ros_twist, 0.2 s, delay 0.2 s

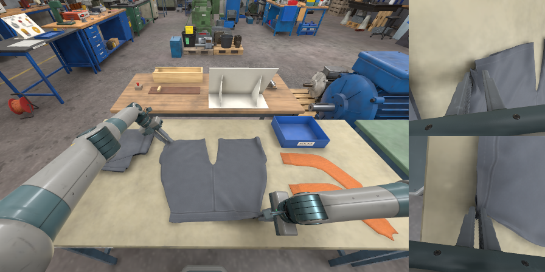R 367 -234 27, 24 17 -96, 97 -2 24, 8. L 785 210 26, -1 -54 -84, 0 -84 54, 22. Base. Head 0 45. Camera 138 -1 715, 71 0 -71, 0 -100 0

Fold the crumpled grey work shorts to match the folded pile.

right_twist: {linear: {x: 0.000, y: 0.000, z: 0.000}, angular: {x: 0.00, y: 0.00, z: 0.00}}
right_gripper: {position: 0.007}
left_twist: {linear: {x: -0.017, y: 0.047, z: 0.081}, angular: {x: 0.36, y: -0.04, z: 0.00}}
left_gripper: {position: 0.034}
cmd_vel: {linear: {x: 0.000, y: 0.000}, angular: {z: 0.00}}
head: {pan: 0.00, tilt: 0.00}
